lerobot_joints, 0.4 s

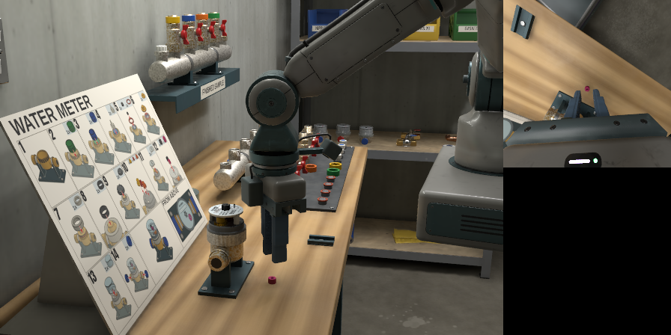R joints -94 54 -54 102 54 55 151, 342 435 46, -1 -1 -100, -71 71 0, 22. Torso joints 508. Camera 54 1193 401, 38 -89 -27, -92 -39 -1
{"j1.pos": -94.3, "j2.pos": 54.3, "j3.pos": -54.3, "j4.pos": 101.8, "j5.pos": 54.0, "j6.pos": 54.7, "j7.pos": 151.3, "grip.pos": 20, "t1.pos": 508.2}

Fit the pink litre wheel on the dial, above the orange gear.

{"j1.pos": -94.5, "j2.pos": 55.7, "j3.pos": -54.3, "j4.pos": 102.2, "j5.pos": 56.3, "j6.pos": 53.7, "j7.pos": 155.7, "grip.pos": 20, "t1.pos": 508.4}
